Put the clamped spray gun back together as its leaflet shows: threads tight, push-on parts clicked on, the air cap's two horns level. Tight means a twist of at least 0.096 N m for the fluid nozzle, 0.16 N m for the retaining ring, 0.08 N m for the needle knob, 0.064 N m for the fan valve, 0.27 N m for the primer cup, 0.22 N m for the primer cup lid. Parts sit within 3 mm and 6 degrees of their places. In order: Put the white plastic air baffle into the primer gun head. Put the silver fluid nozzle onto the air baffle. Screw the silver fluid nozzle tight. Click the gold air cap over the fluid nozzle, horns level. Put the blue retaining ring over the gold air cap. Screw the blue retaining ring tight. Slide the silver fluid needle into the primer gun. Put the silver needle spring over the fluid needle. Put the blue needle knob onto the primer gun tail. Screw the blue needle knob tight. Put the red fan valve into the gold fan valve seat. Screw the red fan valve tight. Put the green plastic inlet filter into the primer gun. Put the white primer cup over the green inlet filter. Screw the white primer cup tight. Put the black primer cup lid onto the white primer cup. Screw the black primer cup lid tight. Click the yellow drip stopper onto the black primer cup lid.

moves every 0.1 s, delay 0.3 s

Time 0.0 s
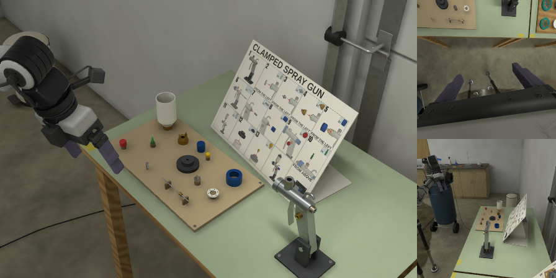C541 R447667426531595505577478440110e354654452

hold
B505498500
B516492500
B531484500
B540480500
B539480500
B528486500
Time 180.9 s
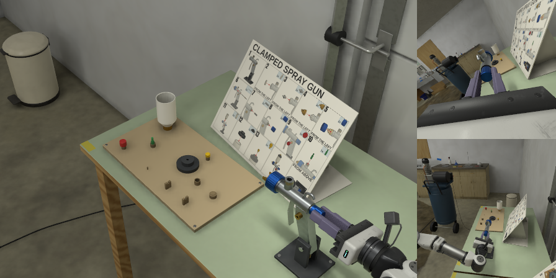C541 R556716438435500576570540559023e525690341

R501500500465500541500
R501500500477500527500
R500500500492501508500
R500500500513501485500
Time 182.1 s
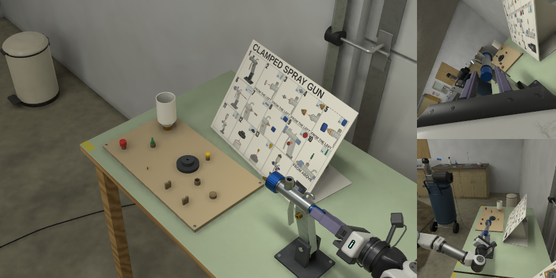C541 R557717438436500577562559552037e525690341

R499500500538500455500
R500500500538500455500
R499501500538499455500
R500500501539499455500
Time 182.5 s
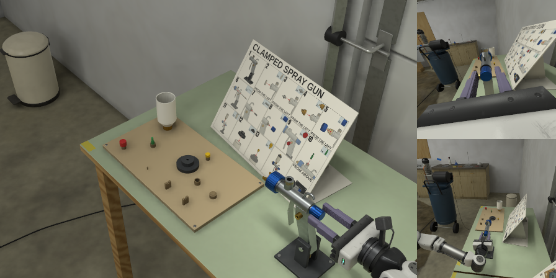C541 R556717438436500577576482563037e523692342

R500500500539500456500
R500500500538500456500
R500500500538500456500e498506500
R500500500538500455500
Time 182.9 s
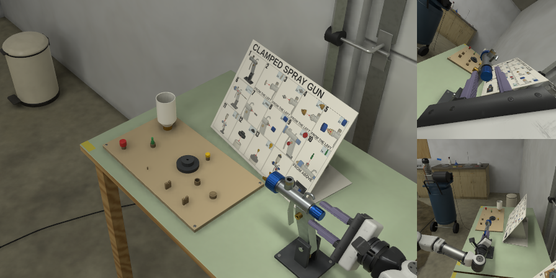C541 R556717438436500577541416535037e523696342

R500500500539500455500
R499501500538500455500
R499501500538500455500
R500501500538500455500e499508499
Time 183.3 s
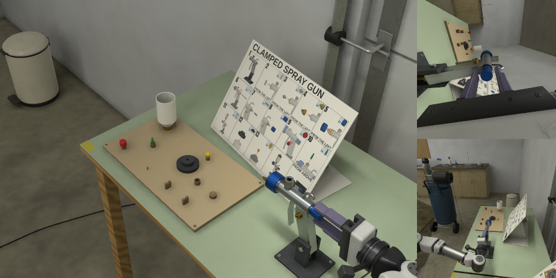C541 R557717438436500577482403485037e522699342

R500500500539500455500
R500500500539499456500
R500501500538500456500
R501500500538500456500e500506498
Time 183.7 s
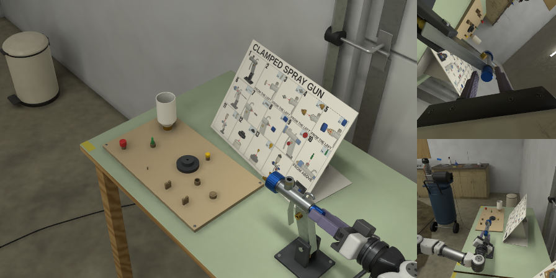C541 R556717438436501577433451445037e521703342

R500500500539500455477
R500500500539500455500
R500501500536500458500
R500500500524500473500
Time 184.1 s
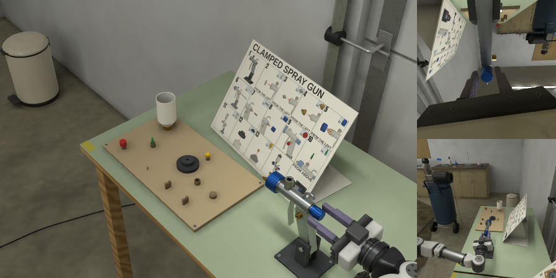C541 R557717438436500577427529439037e521706341

R500500500510500488500
hold
hold
hold
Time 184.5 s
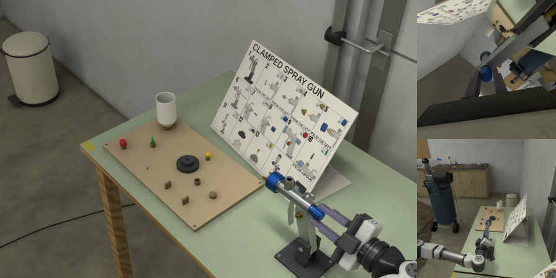C541 R557716438436500577459585466024e522709340

hold
R499501500485500518500e498495502
R499501500470500535500
R499501500462500545500
R500500500461500545500
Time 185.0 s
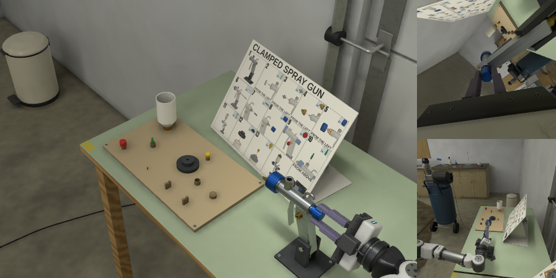C541 R557716438436500577461586467023e522709340

R500500500461500545500e498490502
R500500500462500545500
R500500500462500545500
R500500501462500545500
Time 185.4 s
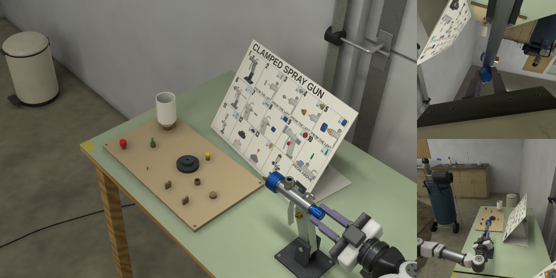C541 R557717438436500577428533439023e521706341

R500500501461500545500e501490501
R501500501461500545500
R501500501462500545500
R501500501462500544500e503489500
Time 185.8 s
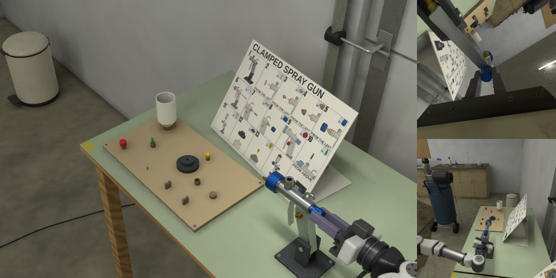C541 R556717438436500577432454443023e521703342

R501500501462500545500
R501500501461501545500
R502500501461501545500
R502500501462501545500
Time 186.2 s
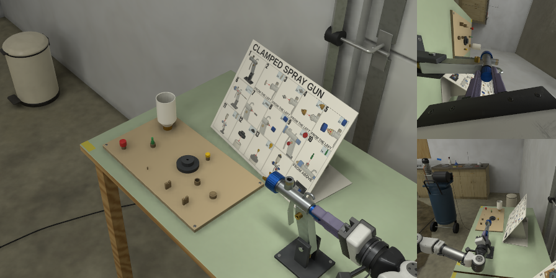C541 R556717438436500576479404482023e522699342

R502500501462501545500e505490500
R502500501462501545500
R502501501461500545500
R502501501461500545500
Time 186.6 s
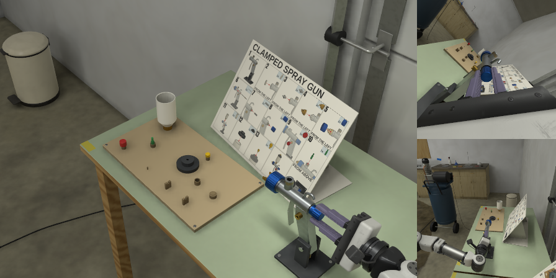C541 R556716438436500576539414533023e522696342

R502501501461501544500
R502501501462501544500e503491499
R501501500462501545500
R501501500461501545500
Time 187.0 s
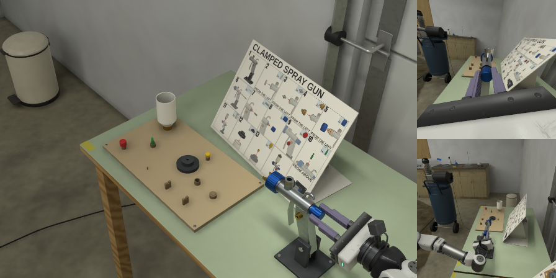C541 R556716438435500576575478563023e524693342

R501500500461500545500
R501500500461500545514
R501500500462500544500e505492498
R501500500464501542500
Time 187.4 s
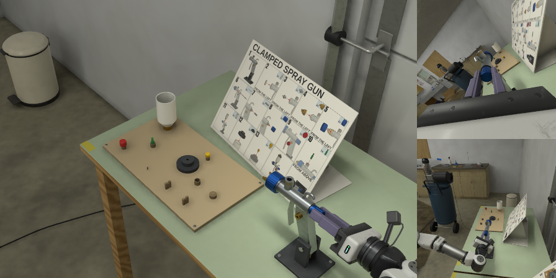C541 R556717438436500577563556553023e525690341

R501500500476500528500
R501500499492500509500
R501500500513500484500
R499500500528500467500
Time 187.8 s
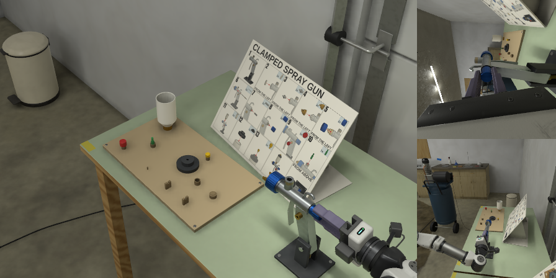C541 R556717439436500577514598512030e527687341

R499500500536500457500
R500500500538500456500e497504501
R500500501539500455500
R500500500539500455500
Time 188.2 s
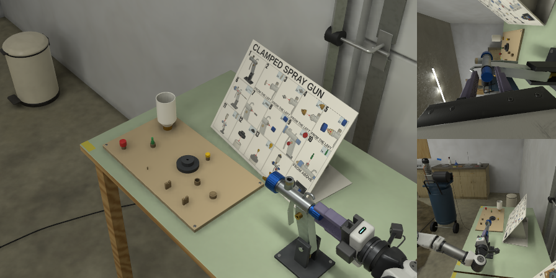C541 R556717438436500577525595520037e526688341

R499501500538500455500
R499500500538500456500
R500500500538500456500
R499500500538499456500e499506500
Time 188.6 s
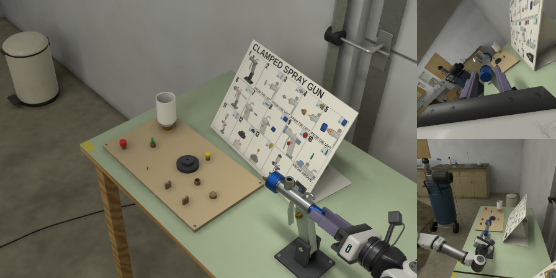C541 R556717438436500577570542558037e525690341

R500500500538500455500
R500500500538500456500
R500500500538500456500
R500501500538500456500
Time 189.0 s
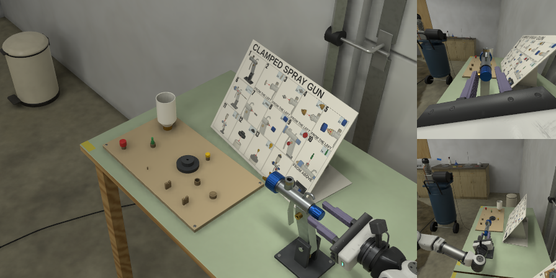C541 R556717438436500577571464560037e523693342

R500500500538500455500e500507501
R499501500538500455500
R500499500538500455500
R499501500538500456500
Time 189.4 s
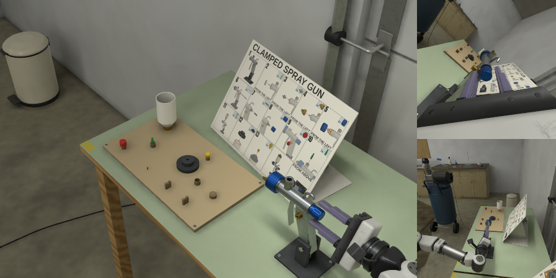C541 R556717438436500577529408524037e522697342

R500500500538499456500e500508498
R500501500538499456477
R501500500538500455500
R500501500536500458500
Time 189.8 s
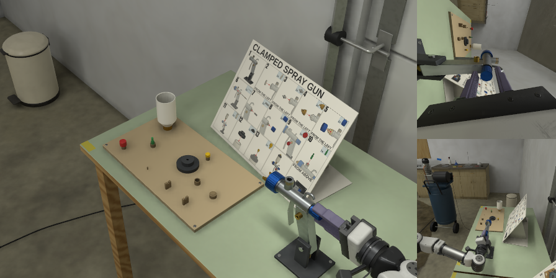C541 R556716438436500577468409474037e521700342

R499500500524500473500
R500500500510500489500
R500500500502500498500
hold
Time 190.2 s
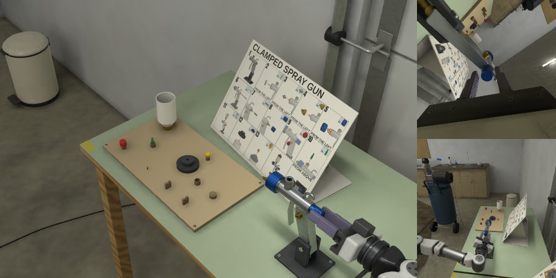C541 R556717438436501577428465440037e521703342

hold
hold
hold
R500500501485500517500e501492501
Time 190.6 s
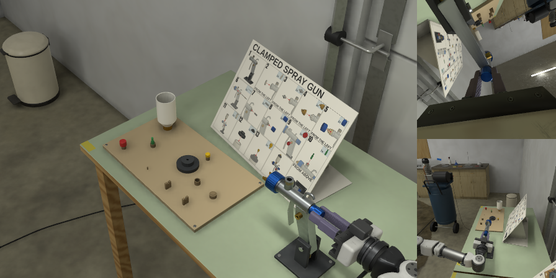C541 R556717438436500576425478437023e521704341

R500500501471500534500
R500500501463501544500
R501500501462501544500
R501500501462500544500
R501500501462500545500e504489500
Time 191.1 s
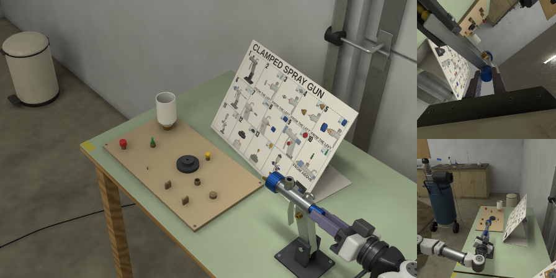C541 R556717438435500576437444447023e521702342

R501500501461500545500
R501500501461500545500
R501500501462501544500
R502500501462501544500
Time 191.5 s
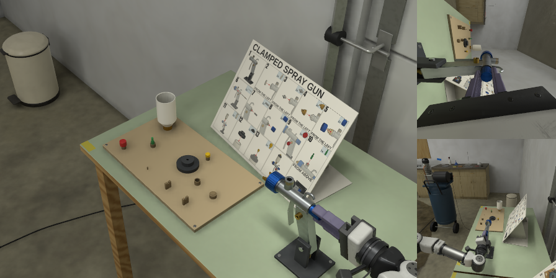C541 R556717438436500576487402488023e522699342

R502500501462501545500
R502500501461501545500e505490500
R502500501461500545500
R502500501462501545500
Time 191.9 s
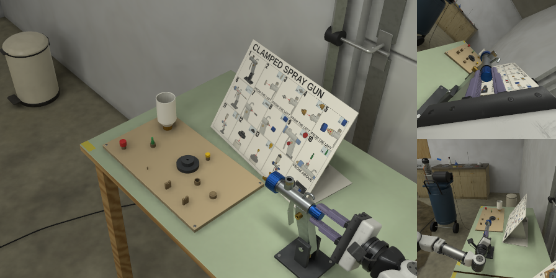C541 R556716438435500576544419537023e522696342

R502500500462501544500
R502500500462500544500
R502500500462500545500e505491497
R502500500461501545500
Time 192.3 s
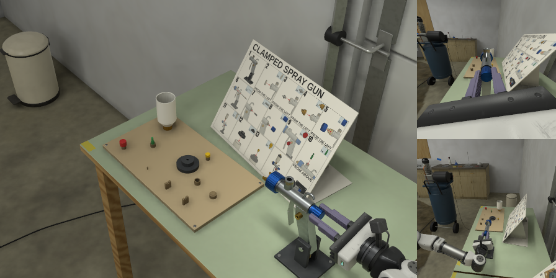C541 R556716438436500577576485564023e524693342

R502500500461500545500
R500501500513500484500
hold
hold
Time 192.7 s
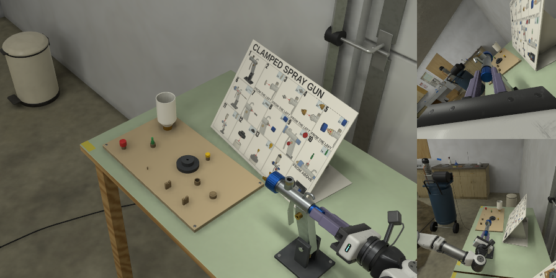C541 R556716439436500577561560551024e525690341

hold
hold
R500501500489500513500
R500501500480500523500
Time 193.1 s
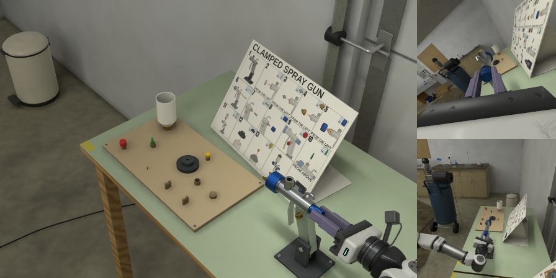C541 R556716438436500576571536560023e525691341

R500501500483500520500
hold
R500501500498500502500
hold
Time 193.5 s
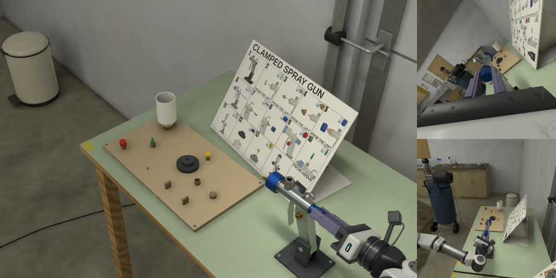C541 R556716439436500576562558553023e525690341

hold
R500501500496500504500
R500501500494500507500
R500501500495500506500
hold
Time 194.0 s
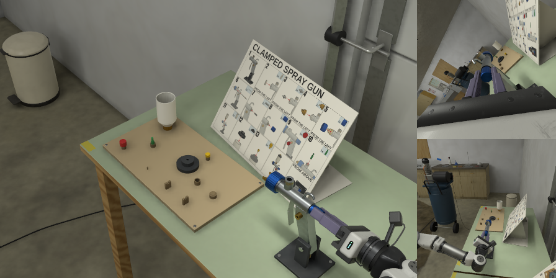C541 R556716439436499576560562551023e525690341

hold
R500501500496500504500
R500501500493500507500
R500501500494500506500
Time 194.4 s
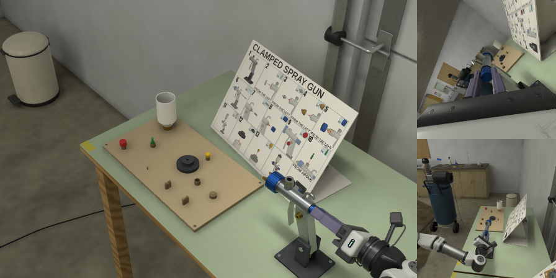C541 R556716439436499576555568547023e526690341

hold
R500500500499500501500
hold
hold
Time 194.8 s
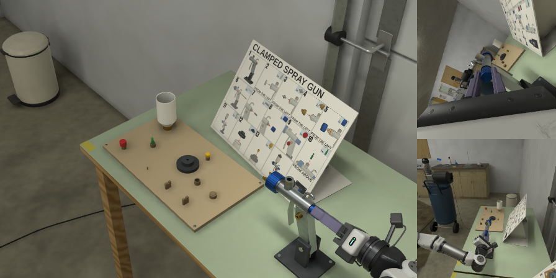C541 R556717439436500577551574543023e525690341

R500500500499500501516
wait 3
R500500500
hold
hold
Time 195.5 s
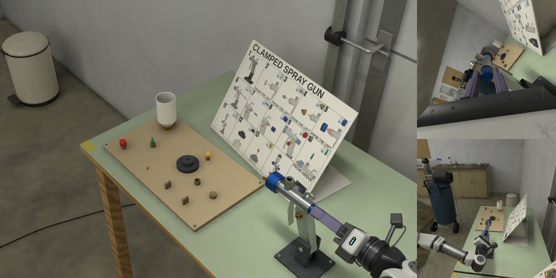C541 R556717439436500577551575543036e525690341

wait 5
R503500496
R507500491
R510500488500500499500
R510501487498500497500
R506504488493501492500
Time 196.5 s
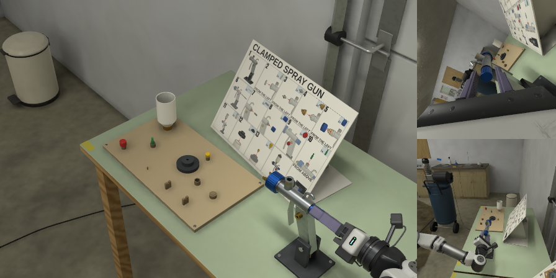C541 R556717438436500577550575543039e525689341

R500507488488502486500e479479509
R496511487482503479500e464472511
R494513484477505473500e450475514
R493517479473506467500e437482514
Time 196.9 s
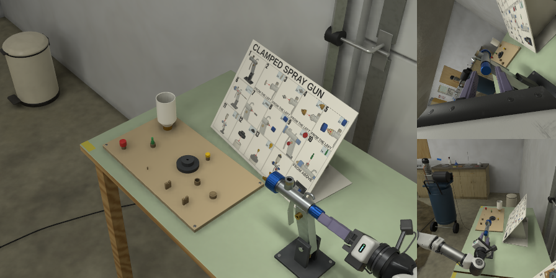C541 R560717433436505577554574539039e525687342

R490518475470507463500
R487518470469507462500
R483517468470507464500
R479517467474506470500
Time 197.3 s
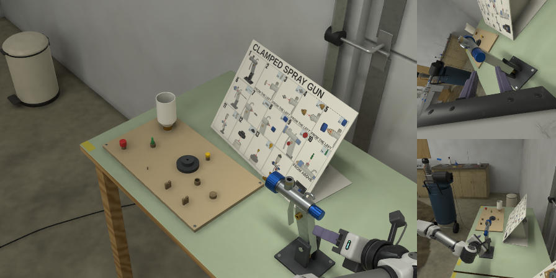C541 R558722427450548572579559515039e506678347

R474516469479506478500e437520492
R472514474486505489500
R472512480492504498500
R478509487497502503500
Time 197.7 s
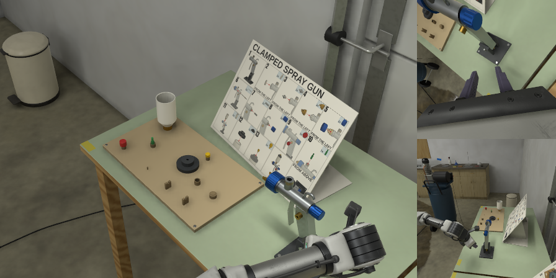C541 R552729414489587548598517491039e476682348

R484507493499501505500
hold
hold
hold
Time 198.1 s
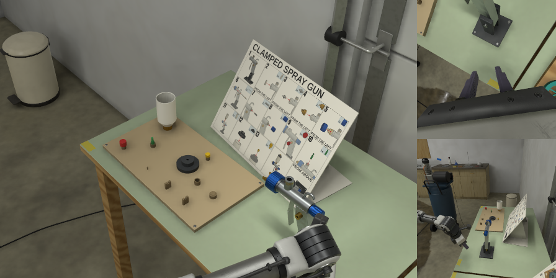C541 R541733405498593536598508484039e461686345

hold
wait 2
B501503500
R499500500 B502506500
B504509500
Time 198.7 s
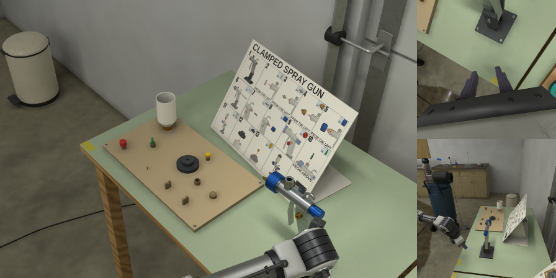C541 R539734405495593536598511484039e460685345

R499501501 B505511500
B506514500
B507518500
B508521500
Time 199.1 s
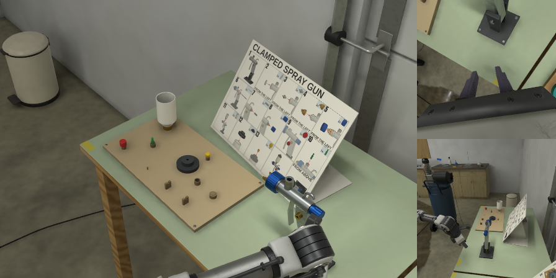C541 R537734407495593536598511484039e459685347

B510524500
B511526500
B512528500
B512531501
